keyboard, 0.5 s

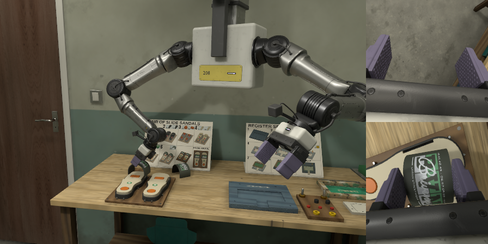R -219 449 1311, -56 80 19, 31 0 95, 65. L 223 222 640, -62 77 -14, -21 0 98, 94. Base. Camera 576, 0 19 98, 100 -1 0

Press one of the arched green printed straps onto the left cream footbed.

R> a21 f1 s5 q8 x9
